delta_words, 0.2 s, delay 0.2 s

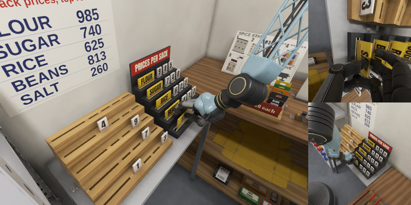R 153 484 529, -46 78 42, -64 -62 46, 0, tips 0 9 163, 30 51 178, 0 29 179, -30 -25 119. Camera 1364, 0 61 80, 100 -1 0

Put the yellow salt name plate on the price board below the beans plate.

R left 3 down 4 away 2 tipaway 1 tipleft 1 open 1t500502498i500500500m500495499r500500500
